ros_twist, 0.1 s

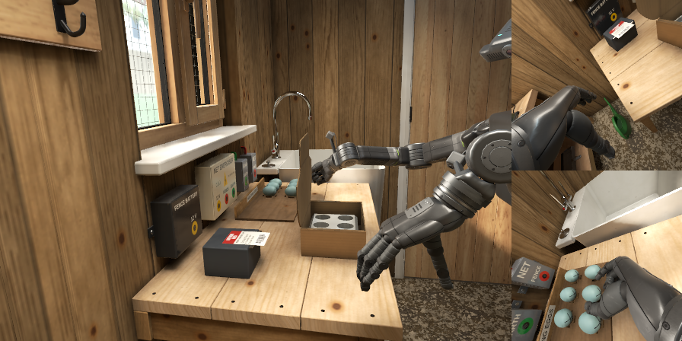R 670 -417 873, 90 6 -43, -10 -94 -34, 31, tips 15 15 124, 15 79 125, 6 43 74, -10 40 66, -22 39 60. L 420 435 918, 0 0 -100, -100 0 0, 96, tips 15 12 123, 21 -106 124, 4 -106 125, -13 -107 122, -28 -104 102. Base. Camera 512 968 1209, 24 -95 -21, -97 -24 -5

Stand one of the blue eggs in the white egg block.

right_twist: {linear: {x: 0.084, y: 0.004, z: -0.130}, angular: {x: 0.00, y: 0.00, z: 0.00}}
right_gripper: {position: 0.031}
right_thumb: {thumb_x: 0.000, thumb_y: 0.000, thumb_z: 0.000}
right_index: {index_x: 0.000, index_y: 0.000, index_z: 0.000}
right_middle: {middle_x: 0.000, middle_y: 0.000, middle_z: 0.000}
right_ring: {ring_x: 0.000, ring_y: 0.000, ring_z: 0.000}
right_little: {little_x: 0.000, little_y: 0.000, little_z: 0.000}
left_twist: {linear: {x: 0.000, y: 0.000, z: 0.000}, angular: {x: 0.00, y: 0.00, z: 0.00}}
left_gripper: {position: 0.096}
left_thumb: {thumb_x: 0.000, thumb_y: 0.000, thumb_z: 0.000}
left_index: {index_x: 0.000, index_y: 0.000, index_z: 0.000}
left_middle: {middle_x: 0.000, middle_y: 0.000, middle_z: 0.000}
left_ring: {ring_x: 0.000, ring_y: 0.000, ring_z: 0.000}
left_little: {little_x: 0.000, little_y: 0.000, little_z: 0.000}
cmd_vel: {linear: {x: 0.000, y: 0.000}, angular: {z: 0.00}}
